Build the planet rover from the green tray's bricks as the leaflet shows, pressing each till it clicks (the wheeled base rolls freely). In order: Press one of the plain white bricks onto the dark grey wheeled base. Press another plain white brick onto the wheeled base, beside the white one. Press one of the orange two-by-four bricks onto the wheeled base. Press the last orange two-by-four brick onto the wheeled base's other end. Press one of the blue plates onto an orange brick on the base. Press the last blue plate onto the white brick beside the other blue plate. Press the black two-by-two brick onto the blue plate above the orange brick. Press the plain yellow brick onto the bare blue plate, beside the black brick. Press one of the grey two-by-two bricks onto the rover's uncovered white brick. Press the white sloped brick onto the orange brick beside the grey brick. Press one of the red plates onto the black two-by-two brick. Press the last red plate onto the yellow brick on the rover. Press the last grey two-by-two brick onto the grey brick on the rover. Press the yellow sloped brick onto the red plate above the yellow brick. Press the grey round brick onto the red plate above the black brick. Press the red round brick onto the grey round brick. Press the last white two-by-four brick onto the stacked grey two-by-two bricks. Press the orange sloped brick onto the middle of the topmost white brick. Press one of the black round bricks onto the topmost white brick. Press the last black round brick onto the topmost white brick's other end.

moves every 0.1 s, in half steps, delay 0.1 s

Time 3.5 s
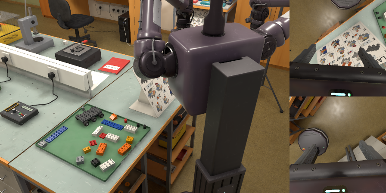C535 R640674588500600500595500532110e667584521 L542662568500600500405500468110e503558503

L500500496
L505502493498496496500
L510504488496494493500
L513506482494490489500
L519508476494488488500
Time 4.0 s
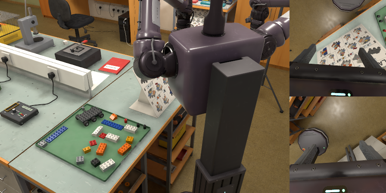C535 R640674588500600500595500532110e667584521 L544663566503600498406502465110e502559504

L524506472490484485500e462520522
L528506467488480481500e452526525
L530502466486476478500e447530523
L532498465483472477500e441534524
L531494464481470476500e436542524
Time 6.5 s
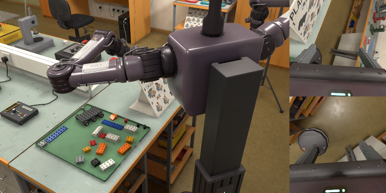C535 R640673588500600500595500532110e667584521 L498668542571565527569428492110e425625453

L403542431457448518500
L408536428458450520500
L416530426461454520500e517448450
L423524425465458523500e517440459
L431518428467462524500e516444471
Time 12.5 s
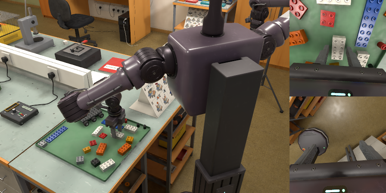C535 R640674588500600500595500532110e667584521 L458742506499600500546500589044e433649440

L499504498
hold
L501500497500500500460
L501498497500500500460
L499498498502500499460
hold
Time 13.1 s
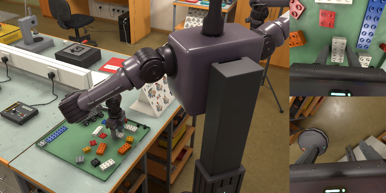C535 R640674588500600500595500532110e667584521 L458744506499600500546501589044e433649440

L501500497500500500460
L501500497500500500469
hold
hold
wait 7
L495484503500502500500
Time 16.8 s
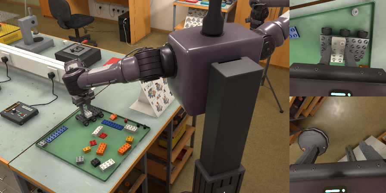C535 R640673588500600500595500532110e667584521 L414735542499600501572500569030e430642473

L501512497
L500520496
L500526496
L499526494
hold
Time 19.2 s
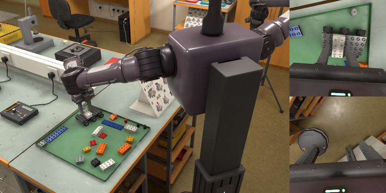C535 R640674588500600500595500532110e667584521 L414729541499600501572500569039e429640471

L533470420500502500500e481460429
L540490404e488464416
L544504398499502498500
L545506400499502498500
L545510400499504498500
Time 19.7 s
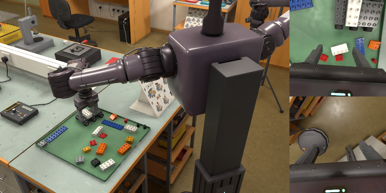C535 R640673588500600500595500532110e667584521 L424724517499600501573500568076e425629450

L543510401
L544510398
L544512398499502498500
L542514399500504500500
L543516401
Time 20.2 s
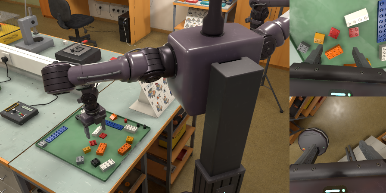C535 R640673588500600500595500532110e667584521 L436727490499600500575500566076e428614432

L543516401499502498500
L541518402499502498500
L539522405500502500500
L536524413500502500500
L527528439500502500500
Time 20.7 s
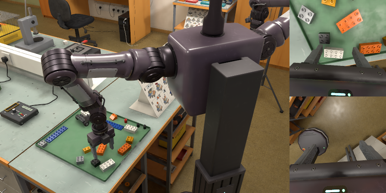C535 R640673588500600500595500532110e667584522 L448733463499600500576501565076e433600425

L515528465
L505518484
L501506493
hold
hold
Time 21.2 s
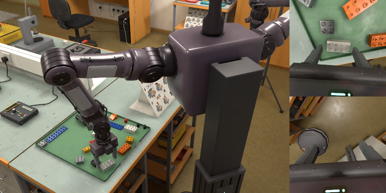C535 R640673588500600500595500532110e667584522 L451737456499600500577501564076e433600426

L503512501
L503526501
L502530499
L501524497
L501514497
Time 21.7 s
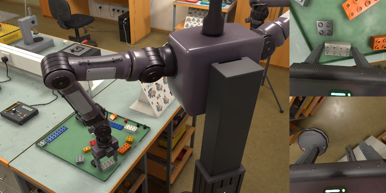C535 R640673588500600500595500532110e667584522 L451743457500600500577501564076e431605427

hold
hold
L502498499502500499460
L502500499502500499460
L501500497500500500460
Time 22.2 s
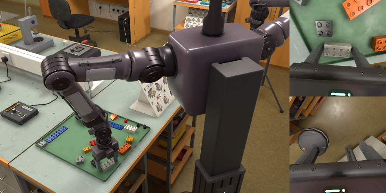C535 R640673588500600500595500532110e667584522 L451744457500600500577500564076e431606428

hold
L500498500500500500460
L500498500500500500490
L500500500500500500490
L501500497500500500490
hold
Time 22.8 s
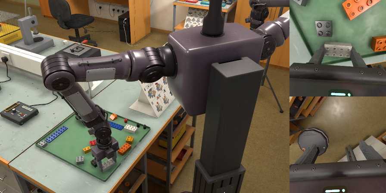C535 R640673588500600500595500532110e667584522 L451744457500600500577500564062e431606428

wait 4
L500476500e509480486
L497452504500498500500e517462477
L490446528500484500500
L480452558500470500500
L472464580500458500500
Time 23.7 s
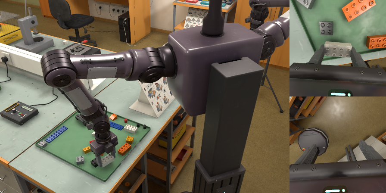C535 R640673588500600500595500532110e667584522 L450736460500600500573500568062e433600424

L466474595500450500500
L464482600500446500500
L464484600500446500500
L464486600500446500500
L466486599500446500500
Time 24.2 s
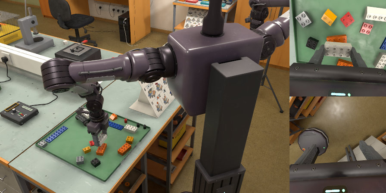C535 R640673588500600500595500532110e667584522 L441728485500600500535500594062e430610429

L466486599500446500500
L467488601501446502500
L465490602501448502500
L464492600500448500500
L464494600500446500500e502544589
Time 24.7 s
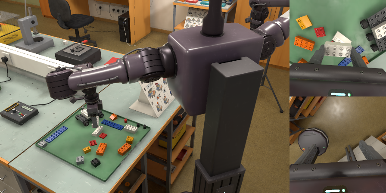C535 R640673588500600500595500532110e667584521 L430725517500600500479500598062e426631450

L466494599501446502500
L466496599501448502500e513524597
L470504590501452502500e517514597
L476512567501464502500e518506577
L485520540501478502500e516510552
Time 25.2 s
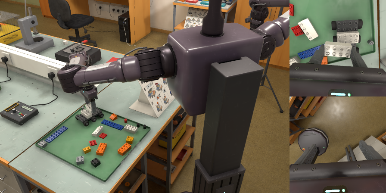C535 R640673588500600500595500532110e667584521 L421725541500600500438500579062e428636471

L492518515501490502500e510508528
L496510502
L499502498
hold
hold
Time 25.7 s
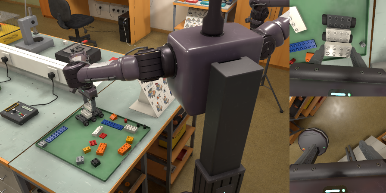C535 R640673588500600500595500532110e667584521 L419728547499600500430500572062e430637478

hold
L504504498
L507508501
L506512499
L501516497
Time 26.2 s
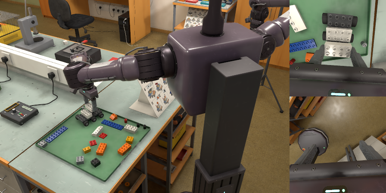C535 R640673588500600500595500532110e667584521 L420730547499600500431500572062e430638478

L499516498
L498516496
L500512496
L501508497
hold
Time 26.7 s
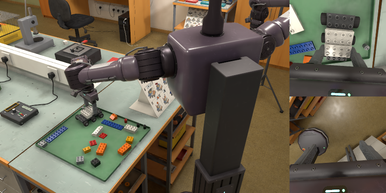C535 R640674588500600500595500532110e667584521 L420734547499600500430500572062e431639479

L501502497
L501506497
L501512497
L500518496
L499526494498500501500
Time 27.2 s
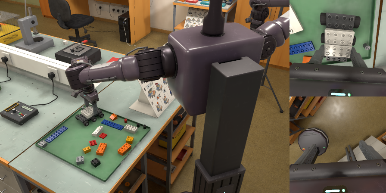C535 R640673588500600500595500532110e667584521 L420735547499600500431499572062e431640479

L499526494
hold
hold
hold
L497510495
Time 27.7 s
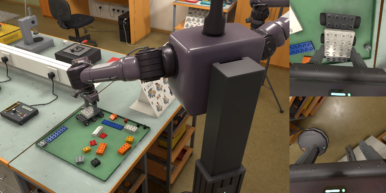C535 R640674588500600500595500532110e667584522 L420736547499600500431500572062e432640480

L497502495500500500510
L497500495500500500509
hold
hold
L501498497
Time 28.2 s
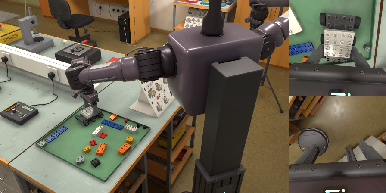C535 R640673588500600500595500532110e667584521 L420736547499600500431500572071e432640479

hold
hold
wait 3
L501476497
L501452497500500500505
L501434493500502500500
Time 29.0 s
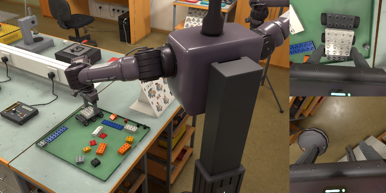C535 R640674588500600500595500532110e667584521 L420732547499600500431500572071e431639479

L506428481500508500500e484464479
L514450457500518500500e480462458
L524484429500528500500e482476440
L526504416500534500500e486484430
L526510416500534500500
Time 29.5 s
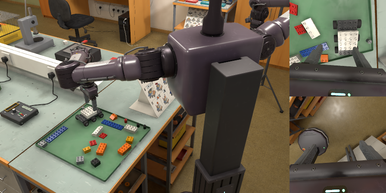C535 R640674588500600500595500532110e667584521 L423721536499600500444499583076e426631468

L524512417499534498500
L525514419499534498500
L526514421500534500500
L527516418500536500500
L526518416499534498500
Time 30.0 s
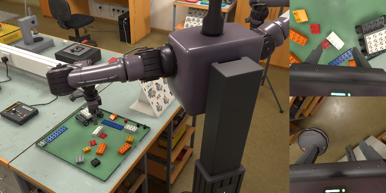C535 R640673588500600500595500532110e667584521 L431724514499600500474500597076e425626448

L524520417499534498500
L525520419500534500500
L525522419500534500500
L526526421502532499500
L522530430502530499500
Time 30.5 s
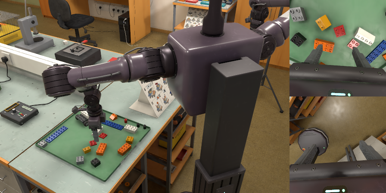C535 R640673588500600500595500532110e667584521 L438731491499600500507500600076e428617433

L516532449500522500500
L508530471500510500500
L503518489499504498500
L501504497
hold
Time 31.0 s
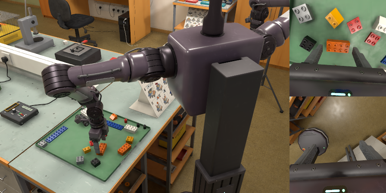C535 R640673588500600500595500532110e667584522 L441737482500600500521500598076e429615430

hold
hold
hold
L502514499
L504526498
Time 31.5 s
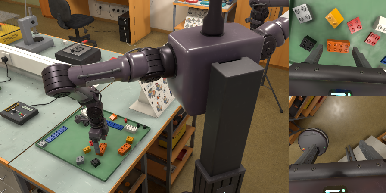C535 R640673588500600500595500532110e667584522 L441738482500600500520500598076e429615431

L504528498
L501524497
L499514498
hold
hold
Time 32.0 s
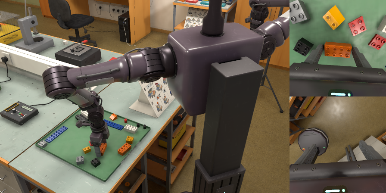C535 R640673588500600500595500532110e667584522 L441744482500600500520500598076e428618433

L501498497501500502460
L502500499501500502460
L502500499500500500460
hold
L499498498500500500460
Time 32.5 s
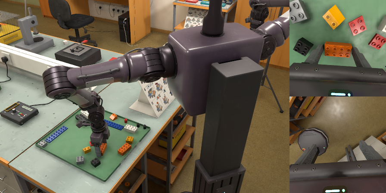C535 R640673588500600500595500532110e667584522 L441744482499600500520500598068e428618433

L499498498500500500460
L502500499500500500490
L502500499500500500490
L501500497500500500490
hold
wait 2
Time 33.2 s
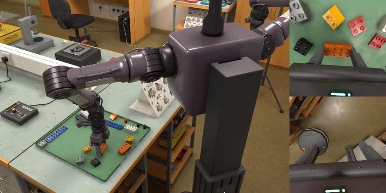C535 R640673588500600500595500532110e667584522 L441744482499600500520500598062e428618433

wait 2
L495480507500496500500
L486462521502488499500
L473458543502476499500
L462464561500468500500
L456468571498464501500
